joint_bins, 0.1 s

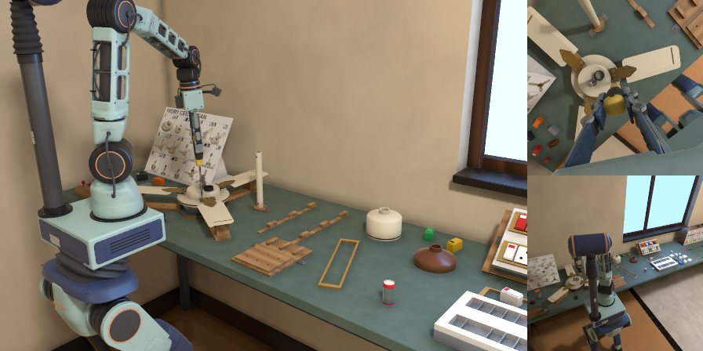R joints 38 3 56 117 -6 59 53, 400 100 260, 6 -2 -100, -53 -85 -1, 31. Torso joints 322. Base. Camera -651 -1167 689, 69 65 -31, 67 -74 -3

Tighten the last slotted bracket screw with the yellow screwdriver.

130 126 127 129 132 127 81 40 128 128 128 128
